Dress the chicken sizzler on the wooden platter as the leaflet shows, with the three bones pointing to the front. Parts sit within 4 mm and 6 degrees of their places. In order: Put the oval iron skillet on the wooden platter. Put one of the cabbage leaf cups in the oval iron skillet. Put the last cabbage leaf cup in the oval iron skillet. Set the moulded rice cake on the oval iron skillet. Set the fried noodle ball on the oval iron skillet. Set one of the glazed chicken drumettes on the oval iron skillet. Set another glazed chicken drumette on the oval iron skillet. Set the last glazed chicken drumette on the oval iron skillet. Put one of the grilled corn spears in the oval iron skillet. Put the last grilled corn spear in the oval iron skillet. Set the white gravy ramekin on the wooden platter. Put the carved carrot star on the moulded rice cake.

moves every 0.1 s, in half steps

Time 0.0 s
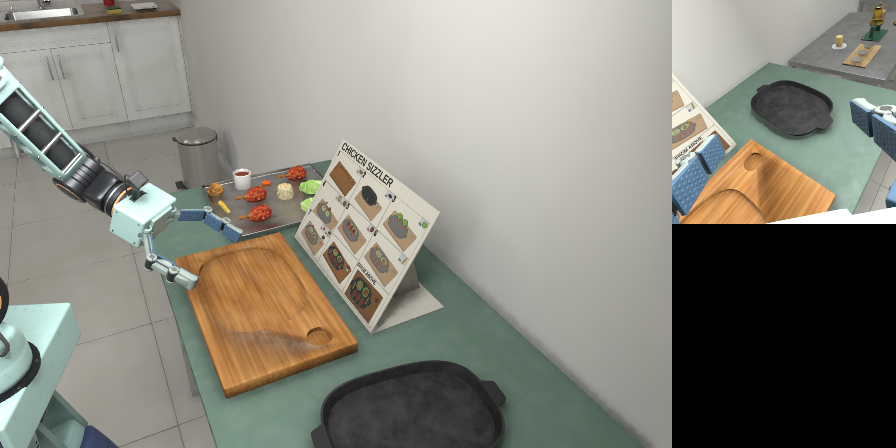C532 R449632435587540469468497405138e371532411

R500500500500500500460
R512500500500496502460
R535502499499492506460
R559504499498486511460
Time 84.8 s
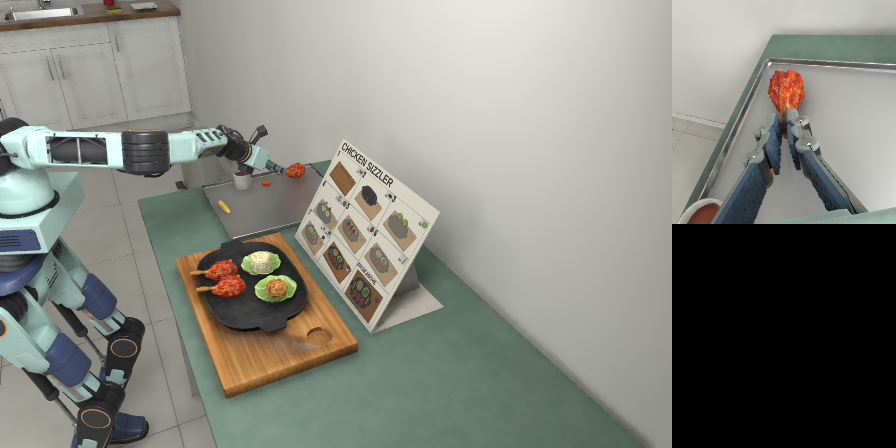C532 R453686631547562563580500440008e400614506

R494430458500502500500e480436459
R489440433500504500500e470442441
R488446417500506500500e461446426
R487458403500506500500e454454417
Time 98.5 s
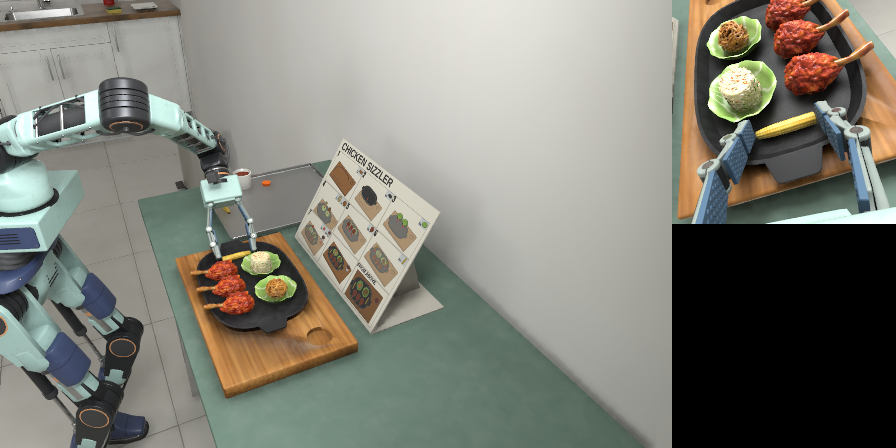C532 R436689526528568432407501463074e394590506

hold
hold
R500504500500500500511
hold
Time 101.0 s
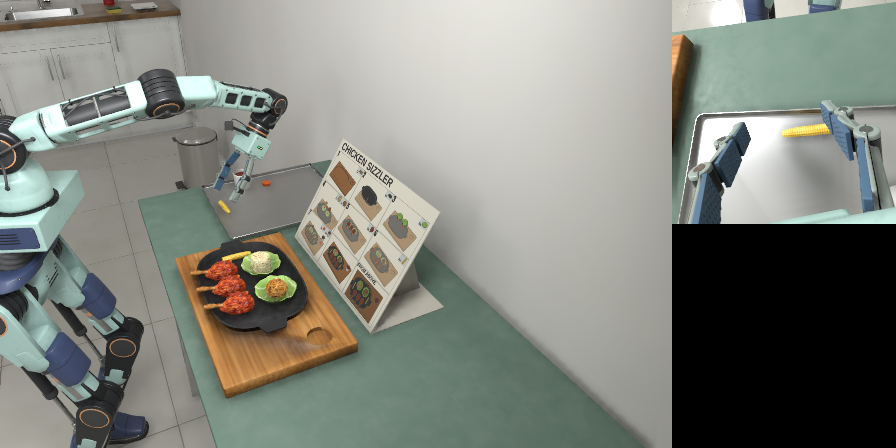C532 R419682591452579463441501580086e397602555

R493524528504518497500e506520497
R496516513502510500500
hold
hold
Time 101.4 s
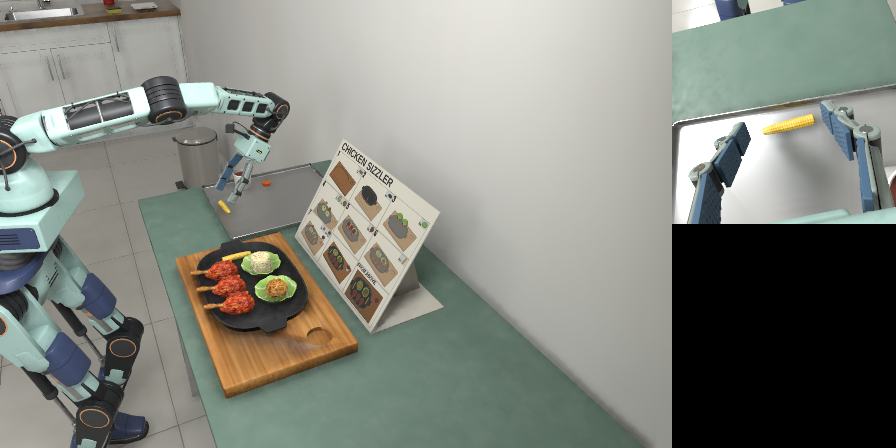C532 R419685595449580469448501586086e397605556

hold
R493520495502498500509
R488538492
R488542492
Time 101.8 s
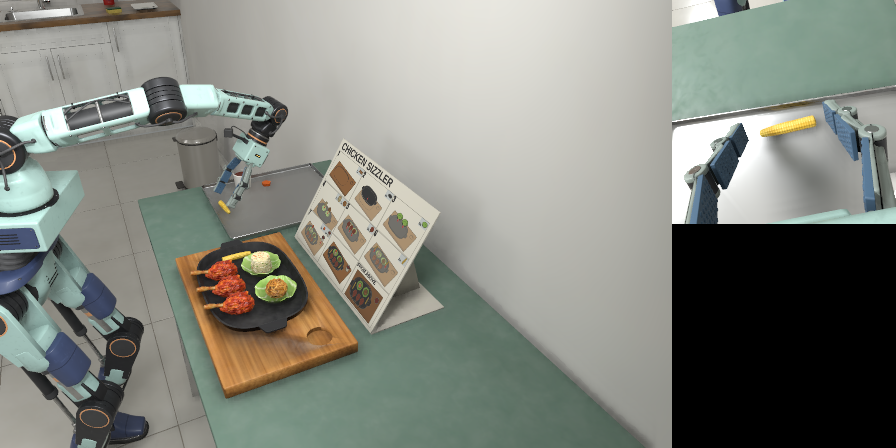C532 R417690594449580469448500585095e398606554

R493536497
R498522498
R500506500502500500500
hold
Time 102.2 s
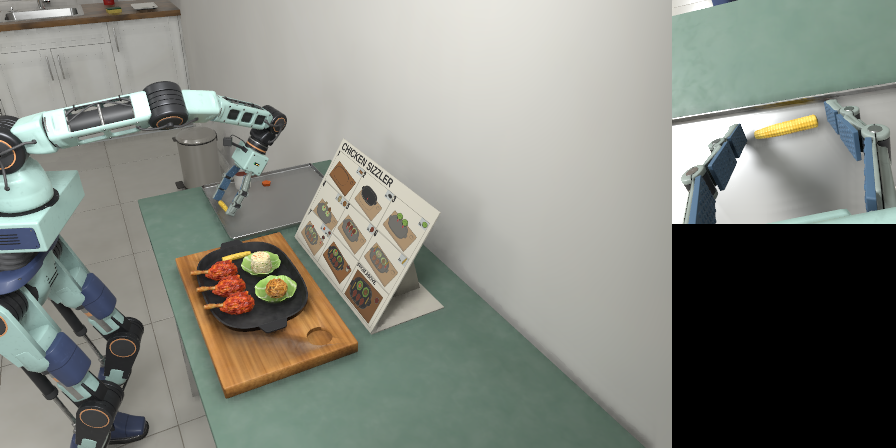C532 R416695594449580469448500585095e398607554

hold
R502500500500500500476
hold
hold
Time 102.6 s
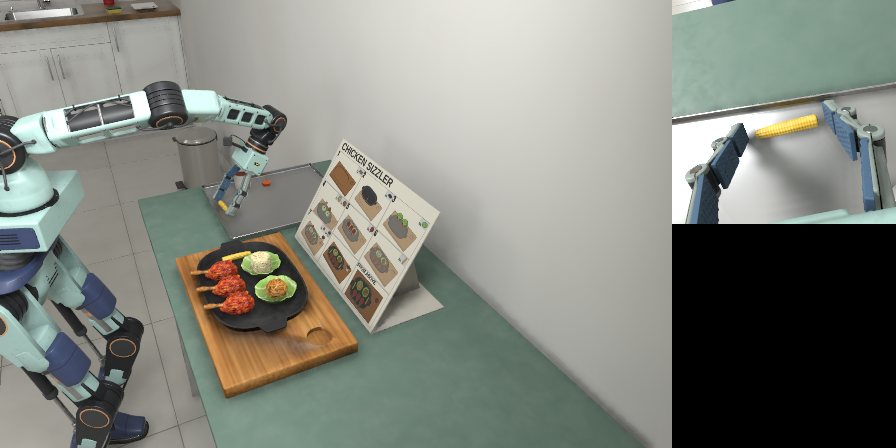C532 R417694594449581469448499585085e398607554

hold
hold
hold
R500496500500500500496
R502478500
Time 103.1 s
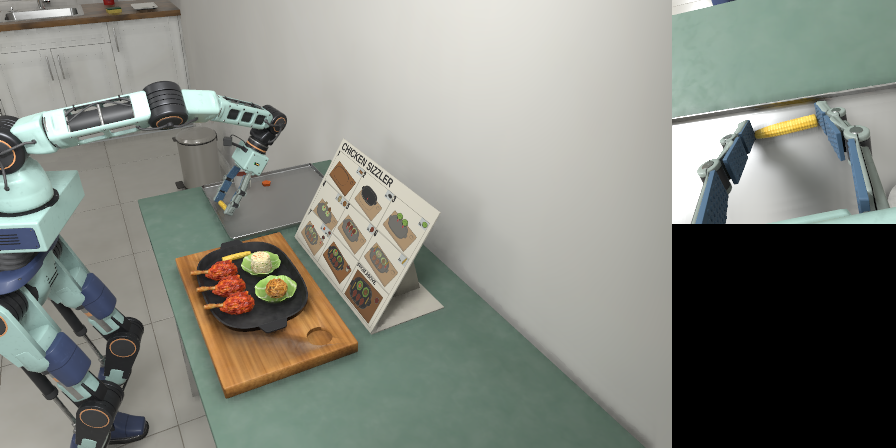C532 R417694594449581469448499585074e398607554

R505454495500498500500
R517436481500492500500
R530430464500486500500
R542434443498480500500
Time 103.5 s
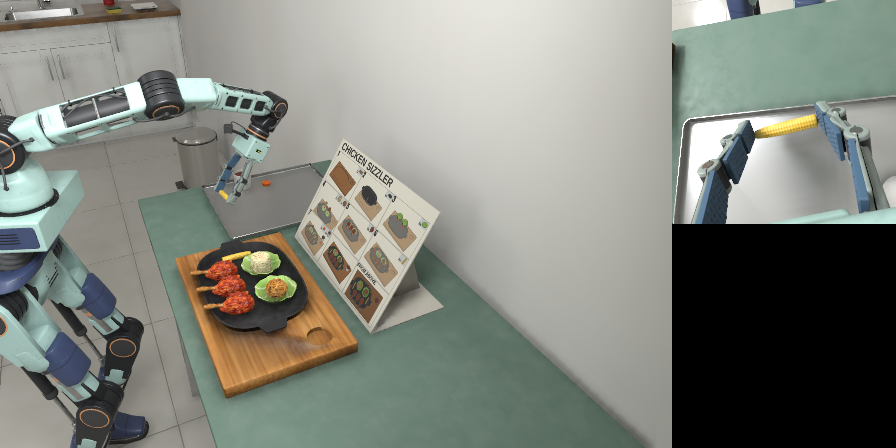C532 R420682590452581467443499582074e397600551

R549446425498472502500e499478474
R550460413498468502500e499478465
R549470407498468500500e498472460
R547476403498466498500e498468456
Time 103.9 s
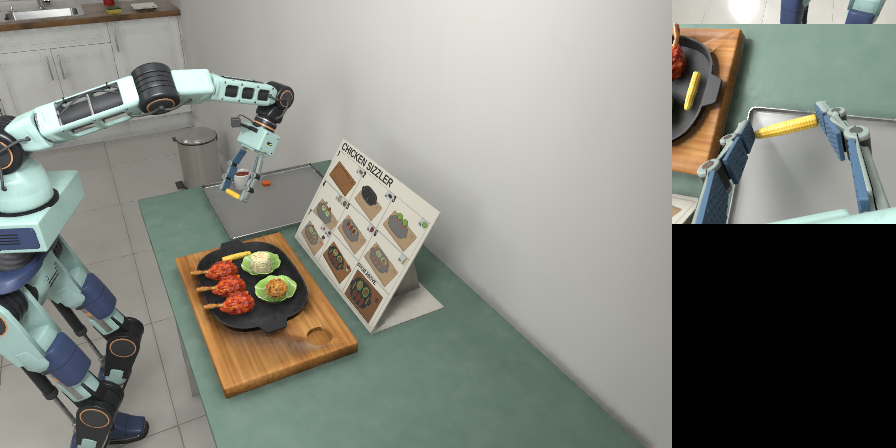C532 R431672571460580456426499567074e397594544

R544482402500464500500e497468452
R544488400500466500500e494468448
R542490400498466498500e491468445
R540494399498466498500
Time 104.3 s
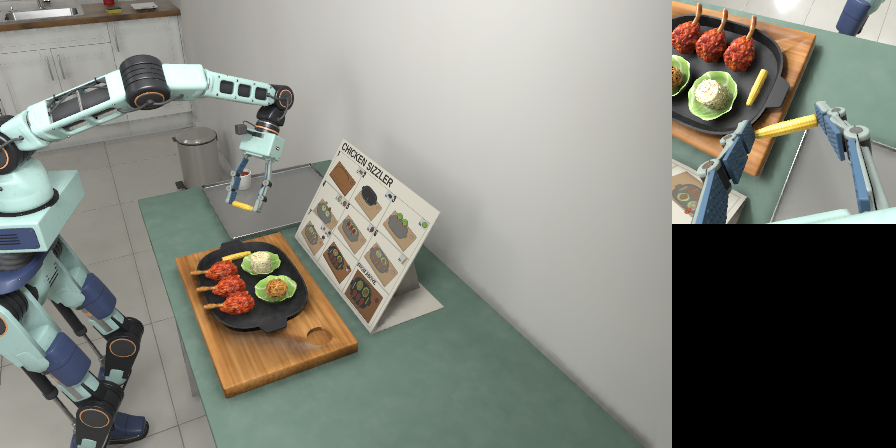C532 R441669549473580447411500545074e396587532

R538496399500464500500
R537498397500464500500
R535500398500466498500
R533502396500466498500e479474433
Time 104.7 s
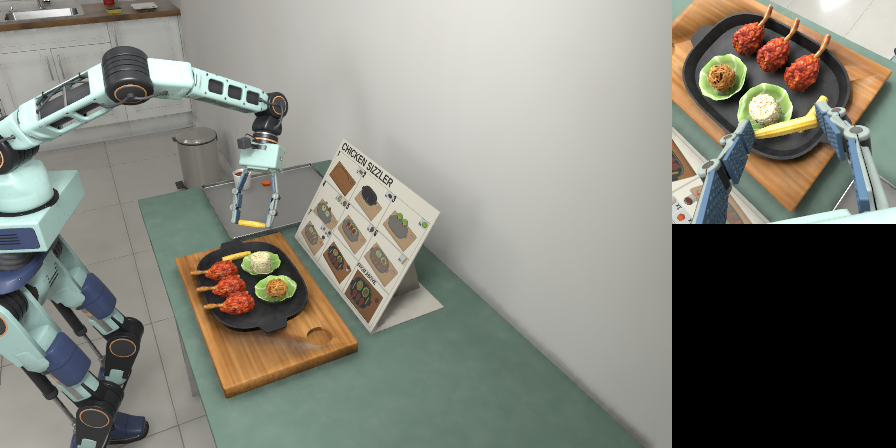C532 R448668530486580441403500523074e392579520

R533506396500466500500
R531510396500466500500
R529512397500466498500
R525514397500466498500e467482433
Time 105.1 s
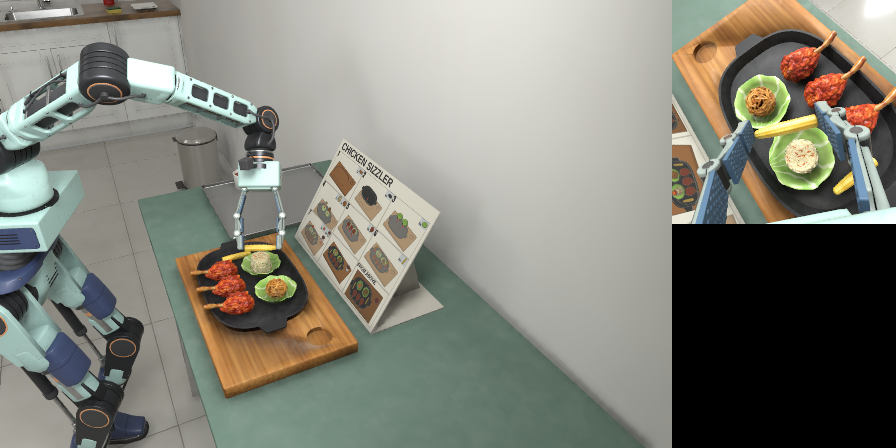C532 R456671504504580439400500494074e387575506

R523518396500466500500e466488431
R521526398502466500500e467492435
R520530401500466498500e468496439
R513540410500470498500
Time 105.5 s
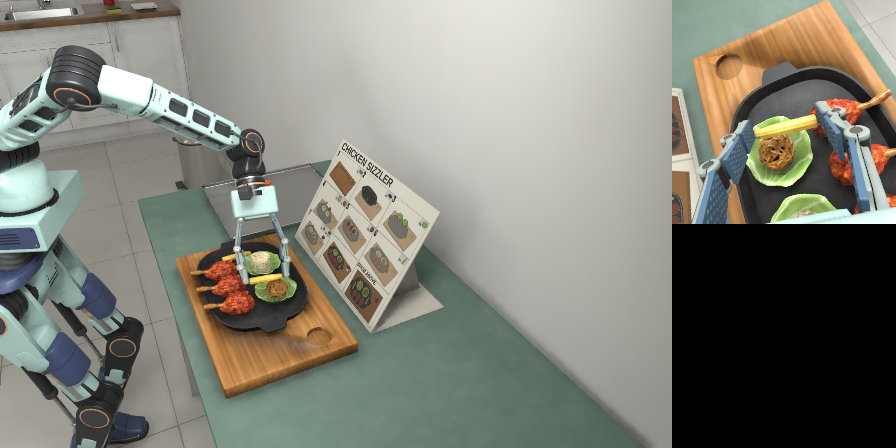C532 R460675484517580442404500472074e380573492

R508548425500476500500
R505546454500486500500
R500538478500494498500
R499520494
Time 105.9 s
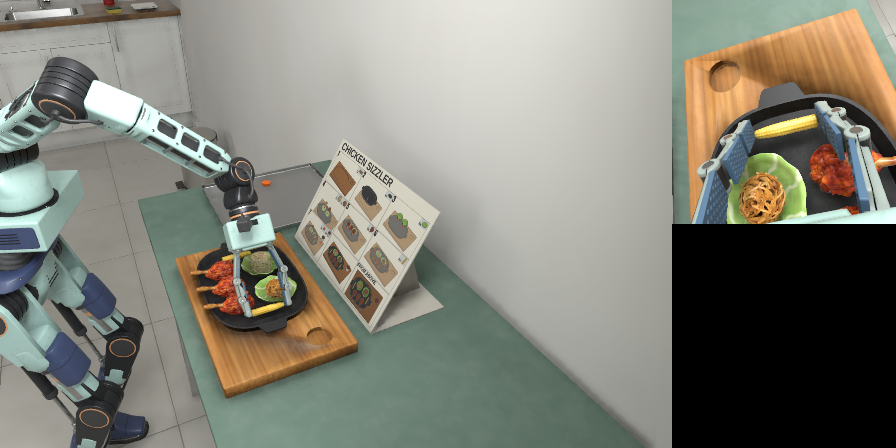C532 R462685470526579445410500457074e378576485

hold
hold
R502508502
R502514502500498500500
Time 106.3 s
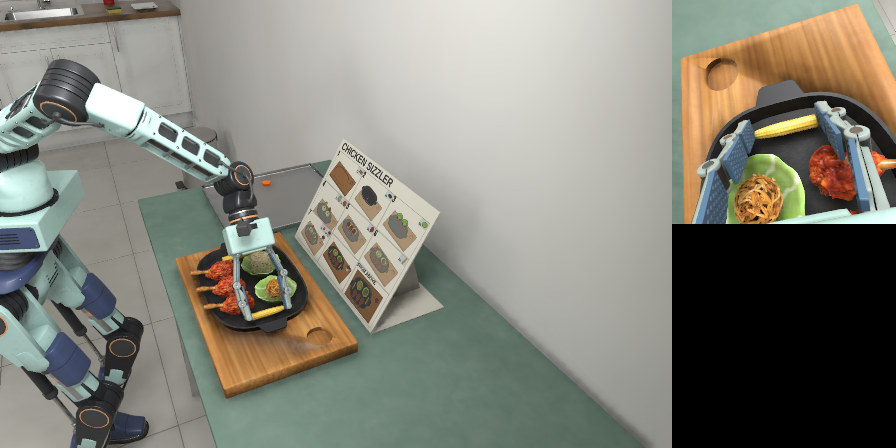C532 R462687470527579445410500457074e379577485

R500516500
R500510500
R500506500
Re499506494
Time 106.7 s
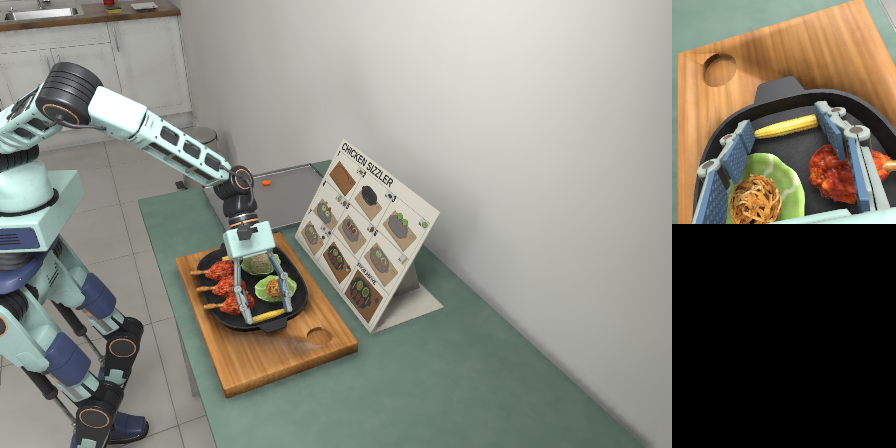C532 R462689470527579445410500456074e380578485

hold
hold
R500502500500500500515
hold
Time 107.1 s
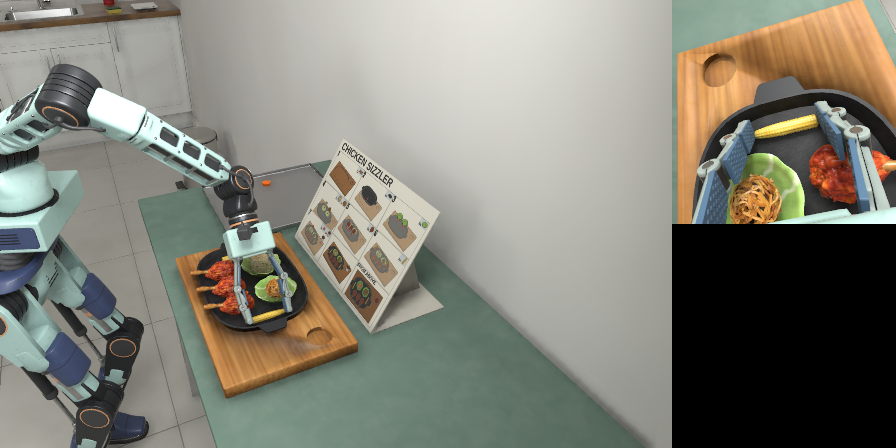C532 R462689470527579445410500456074e379579485

hold
hold
hold
hold
R500476500
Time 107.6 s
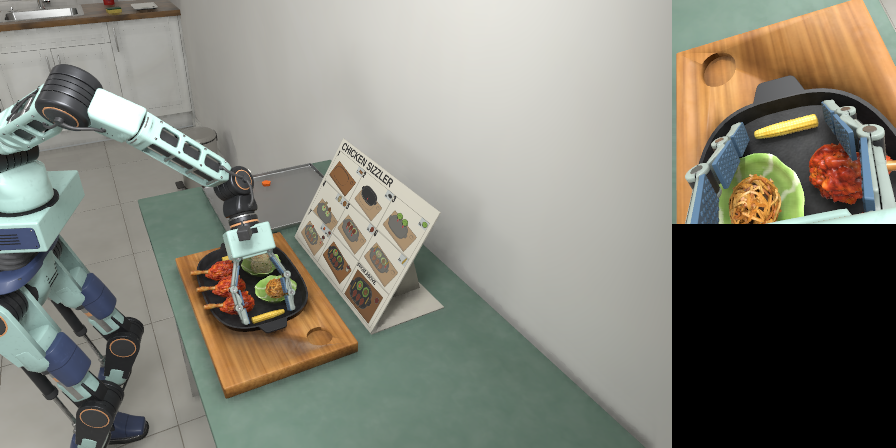C532 R462689470527579445410500456089e379579484

R499454504
R493444526500494500500
R487450549500486500500
R480460575498480498500e477456521
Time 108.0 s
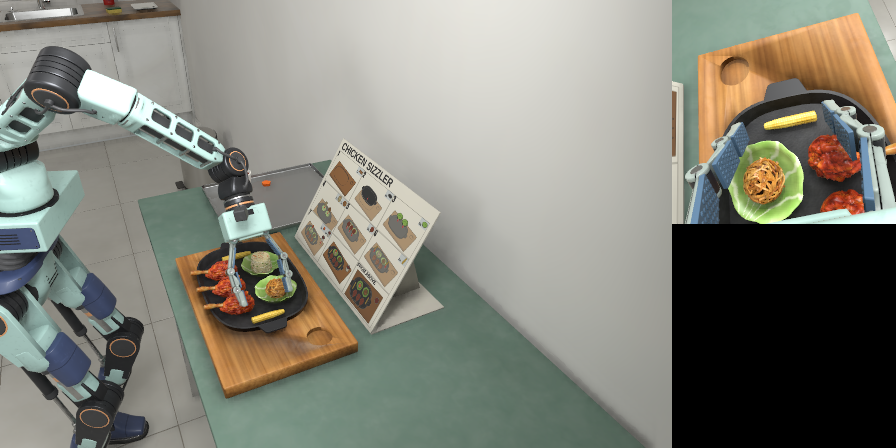C532 R460679475530579447413501451089e375570487

R475470592495478497500e483460526
R473478601495476497500e488464531
R473484605496474499500e492468534
R473490605498474498500e496474533
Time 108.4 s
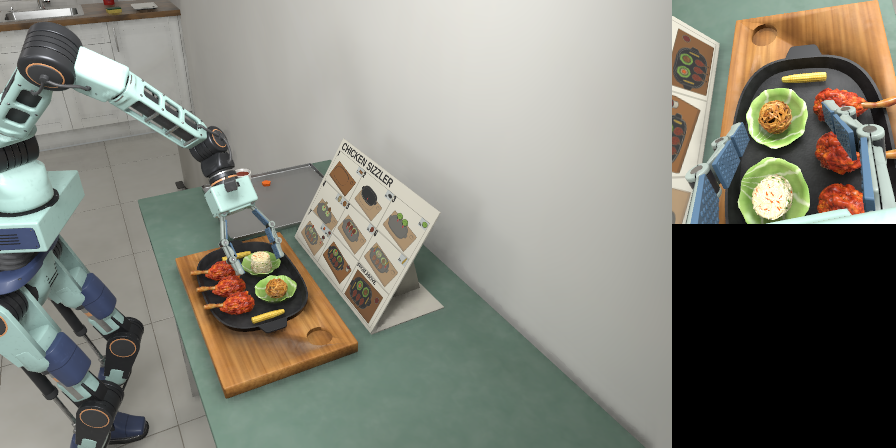C532 R454673497542576451423501436089e372562494

R473492603498474498500e496478533
R473492603498474498500e499482535
R473492605497474496500e502486534
R473494603497474496500e507490535
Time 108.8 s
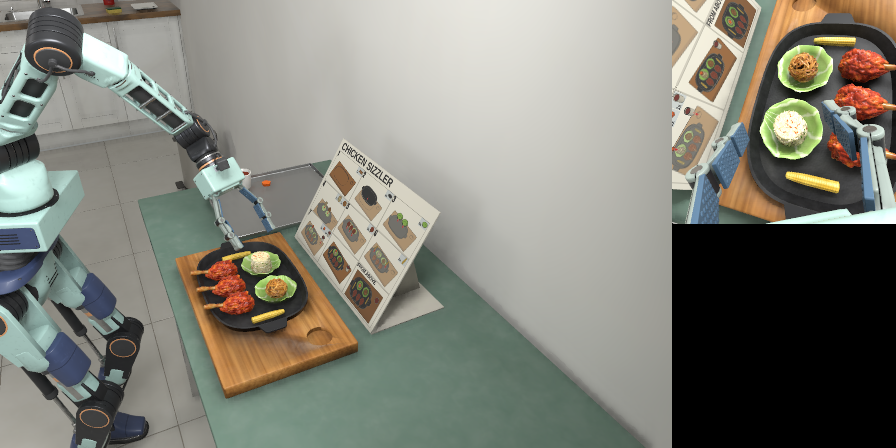C532 R448672520553574458438501422089e372558501

R471496603498474498500e509494537
R471498605497474496500e511498537
R471498605499474496500e513500538
R473498605499474496500e514502540
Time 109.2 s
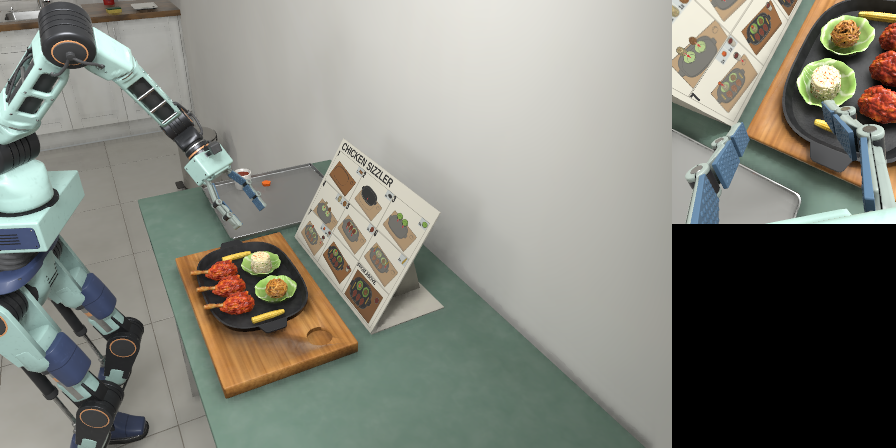C532 R442671543563571469454501411089e374557510

R473500603499474496500e516506542
R471502605497472496500e516508542
R471500605499472496500e517510546
R471502603499474496500e519512545
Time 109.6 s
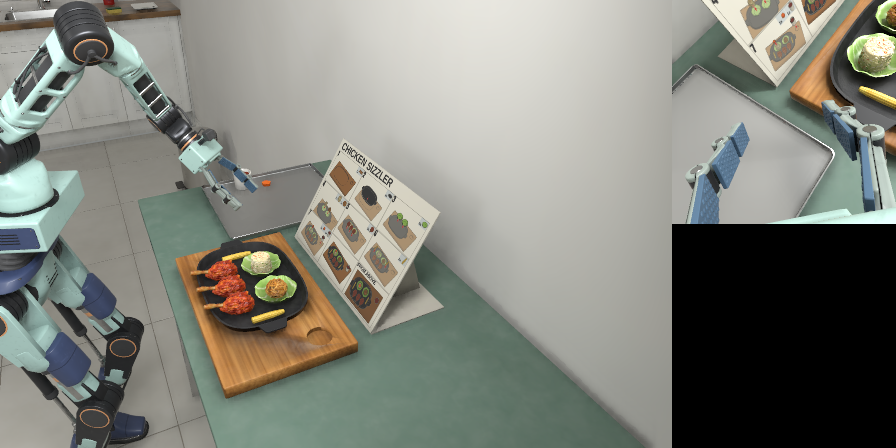C532 R436671566570569481473500404089e378559520

R471502605499474496500e519516547
R473504605499474496500e518518550
R472504607501472496500e516518550
R471504605501472496500e516520550
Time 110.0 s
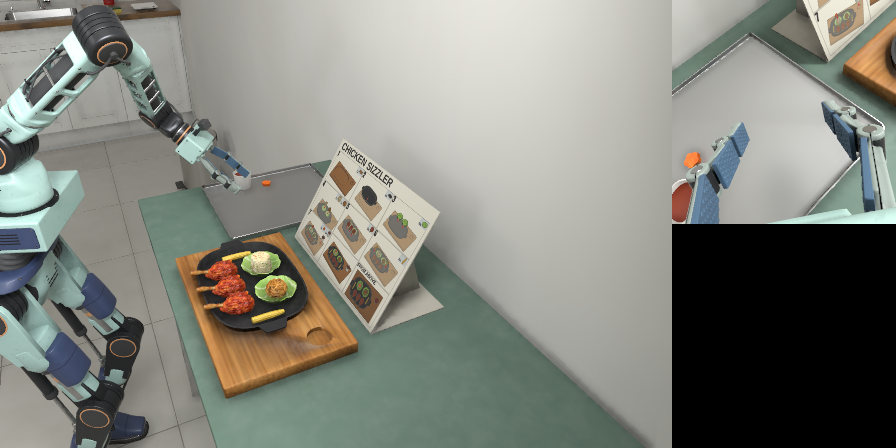C532 R429672589575567495493500400089e382563531

R473504603501472496500e512522553
R471508605501472496500e513526555
R471510603501474496500e512528553
R474512597501476496500e512530551
